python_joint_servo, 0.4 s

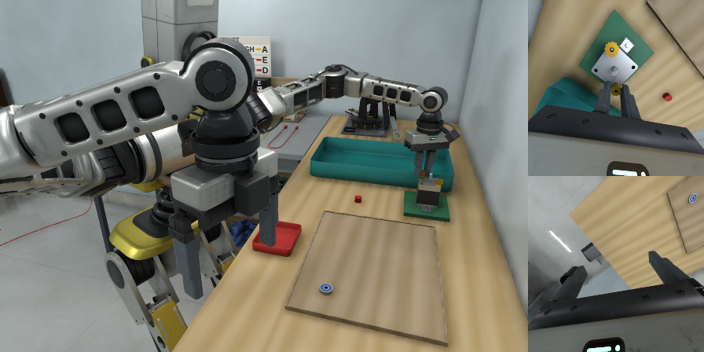R joints 125 44 -101 83 -67 107 -141, 462 -257 1099, 0 0 -100, 0 100 0, 110. L joints -43 104 36 77 101 -84 133, 402 555 907, 0 0 -100, -66 -75 0, 18. Torso joints 337. Base. Camera 732 -503 1369, -60 68 -42, 75 66 -3
right.servo_j([2.175, 0.773, -1.756, 1.440, -1.171, 1.864, -2.455])
right.gripper.move(0.110)
left.servo_j([-0.755, 1.809, 0.625, 1.336, 1.770, -1.470, 2.330])
left.gripper.move(0.018)
torso.move(0.337)
base.move(0.000, 0.000, 0.000)

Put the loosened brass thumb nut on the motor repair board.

left.servo_j([-0.739, 1.813, 0.615, 1.335, 1.775, -1.477, 2.506])
left.gripper.move(0.000)
